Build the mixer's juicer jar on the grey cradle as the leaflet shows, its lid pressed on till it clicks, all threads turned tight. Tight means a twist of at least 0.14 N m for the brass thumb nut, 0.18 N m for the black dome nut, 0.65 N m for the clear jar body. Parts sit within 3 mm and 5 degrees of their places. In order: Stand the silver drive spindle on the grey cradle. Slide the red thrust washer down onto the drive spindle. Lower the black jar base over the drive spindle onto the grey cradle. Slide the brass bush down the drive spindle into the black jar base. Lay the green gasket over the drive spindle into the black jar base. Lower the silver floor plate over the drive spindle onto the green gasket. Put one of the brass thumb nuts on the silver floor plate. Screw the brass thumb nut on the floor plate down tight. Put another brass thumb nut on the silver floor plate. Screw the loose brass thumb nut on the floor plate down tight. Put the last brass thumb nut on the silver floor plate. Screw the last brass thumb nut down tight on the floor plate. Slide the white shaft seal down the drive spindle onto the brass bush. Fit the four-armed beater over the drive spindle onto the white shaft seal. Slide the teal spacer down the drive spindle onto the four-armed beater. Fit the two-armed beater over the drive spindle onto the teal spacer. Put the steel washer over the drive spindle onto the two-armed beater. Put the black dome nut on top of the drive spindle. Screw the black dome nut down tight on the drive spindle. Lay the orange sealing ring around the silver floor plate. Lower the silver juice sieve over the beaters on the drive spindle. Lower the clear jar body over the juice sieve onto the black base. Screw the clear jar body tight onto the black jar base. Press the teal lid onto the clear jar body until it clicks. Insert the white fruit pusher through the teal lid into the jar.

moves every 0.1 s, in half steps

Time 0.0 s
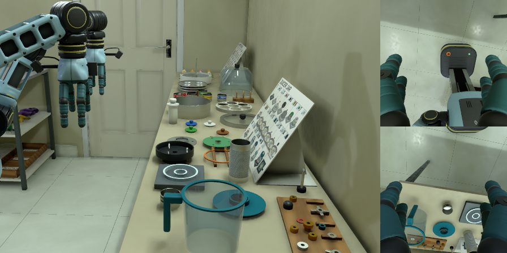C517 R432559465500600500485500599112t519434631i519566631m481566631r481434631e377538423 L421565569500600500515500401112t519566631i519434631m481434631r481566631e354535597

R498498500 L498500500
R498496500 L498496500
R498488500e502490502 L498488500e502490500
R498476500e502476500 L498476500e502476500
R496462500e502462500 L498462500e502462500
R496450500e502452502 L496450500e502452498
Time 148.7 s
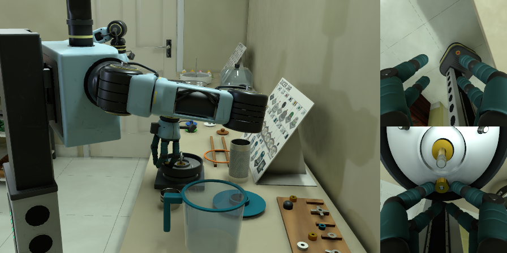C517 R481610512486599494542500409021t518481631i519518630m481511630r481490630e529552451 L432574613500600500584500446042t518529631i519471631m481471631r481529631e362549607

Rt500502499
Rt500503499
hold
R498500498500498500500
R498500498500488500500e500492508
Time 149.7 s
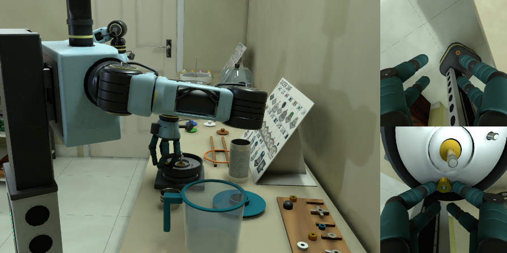C517 R480610512487599492556500417019t519483630i519518630m481512630r481488630e529551453 L432574613500600500584500446042t518529631i519471631m481471631r481529631e362549607

hold
Rt500498501i500497501m500497501r500503501
Rt500497502
R500500498i500499500m500496500
R500500498t500499500i500502500m500495500r500505500
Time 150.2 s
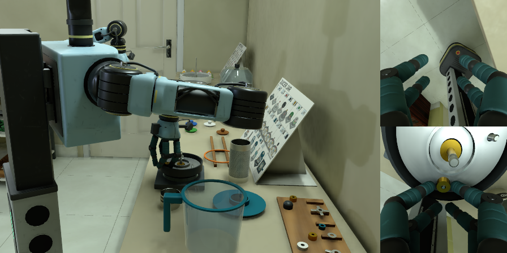C517 R481610512488599491558500418020t519481631i519517631m481509631r481490631e529551453 L432574613500600500584500446042t518529631i519471631m481471631r481529631e362549607

Rm500495500r500505500
Rt500504499i500495499m500496498r500504498
Rt500511496i500483494m500487492r500513492
Rt500517493i500474488m500478486r500522486
Rt500518492i500472485m500475483r500525483
Rm500475484r500525484
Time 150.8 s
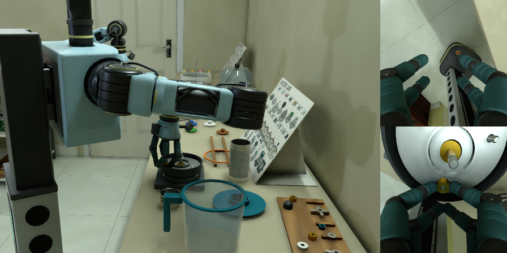C517 R481610512488599491558500418014t519485630i519514630m481505629r481495629e529551453 L432574613500600500584500446042t518529631i519471631m481471631r481529631e362549607

R498498498500504500500
R498498500500514500500t500513495i500479490m500481489r500519489
R498498502500524500500t500507498i500487495m500489495r500511495
R498500502500532498500t500506498i500488495m500490495r500510495
R498500502500538498500t500507498
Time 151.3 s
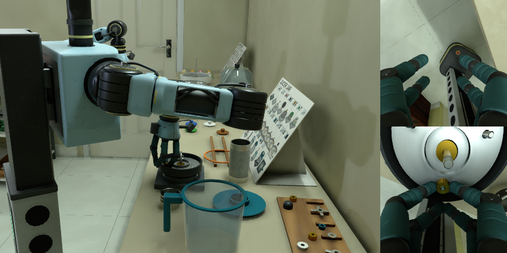C517 R480610512487599493546500411014t519484630i519515630m481505630r481494630e529551452 L432574613500600500584500446042t518529631i519471631m481471631r481529631e362549607

R497500503500540500500
R497498503500538500500
R498498502502532500500
R498498500502524500500
Rt500508497i500487495m500488494r500513494
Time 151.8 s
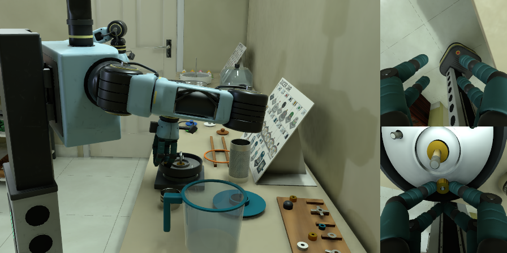C517 R480610513486599496526500403014t518484630i519514630m481505630r481494630e529552451 L432574613500600500584500446042t518529631i519471631m481471631r481529631e362549607

R500500498500508500500t500509497i500486495m500487494
Rt500511496i500484494m500484492r500516492
Rt500513495i500481492m500481490r500519490
Rt500515493i500478489m500479487r500521487
Rt500513495i500480491m500481489r500519489
Rt500506498i500492497m500492496r500508496
Rt500499500i500501500m500501500r500499500
Rt500497500i500503500m500503500r500497500
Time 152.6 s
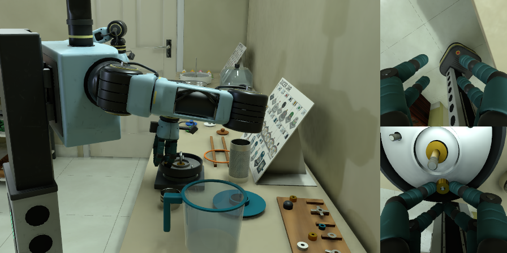C517 R480610513485599497523500403016t518483630i519515630m481506630r481493630e529552451 L432574613500600500584500446042t518529631i519471631m481471631r481529631e362549607

Rt500495500i500504500m500505500r500496500
hold
Rt500499500
Rt500503500i500502500m500501500
Rr500499500
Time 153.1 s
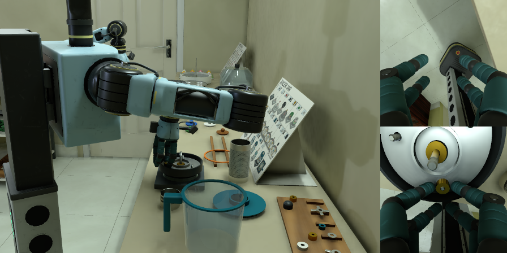C517 R480610513485599497523500403021t518481630i519518630m481511630r481490630e529552451 L432574613500600500584500446042t518529631i519471631m481471631r481529631e362549607

hold
hold
R497498495500486500500
R495498495500472500500
R497498493500462500500i500499500
R499500494500460500500
